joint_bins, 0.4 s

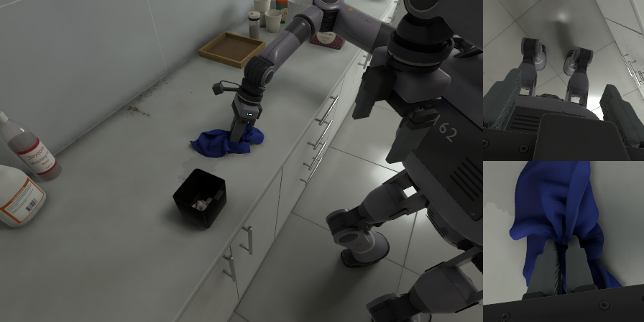R joints 112 59 -120 100 -91 56 43, 526 -328 24, 38 9 -92, -2 -99 -11, 12. L joints 138 6 -96 79 -43 98 -106, 341 -6 287, 0 0 -100, 0 -100 0, 94. Torso joints 240. Camera 617 265 599, -12 -64 -76, -97 22 -4

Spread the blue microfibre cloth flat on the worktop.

121 81 139 98 138 140 144 18 128 129 128 129 128 128 129 255 128
